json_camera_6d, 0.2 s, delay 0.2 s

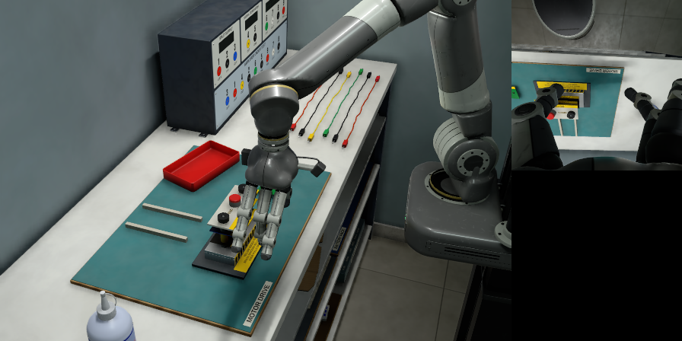R 36 98 1215, 1 84 54, -36 51 -78, 111, tips 0 -72 176, 30 125 157, 0 62 178, -30 125 157. Base. Camera 992, -1 -83 -55
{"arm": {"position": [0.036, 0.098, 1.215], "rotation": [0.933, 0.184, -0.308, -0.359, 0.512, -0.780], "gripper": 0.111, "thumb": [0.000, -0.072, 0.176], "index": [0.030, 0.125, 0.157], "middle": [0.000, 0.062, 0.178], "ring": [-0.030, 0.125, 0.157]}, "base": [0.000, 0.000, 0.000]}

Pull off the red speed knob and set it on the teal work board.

{"arm": {"position": [0.004, 0.037, 1.297], "rotation": [0.908, 0.225, -0.352, -0.418, 0.506, -0.755], "gripper": 0.081, "thumb": [0.000, -0.059, 0.176], "index": [0.030, 0.125, 0.157], "middle": [0.000, 0.043, 0.178], "ring": [-0.030, 0.125, 0.157]}, "base": [0.000, 0.000, 0.000]}
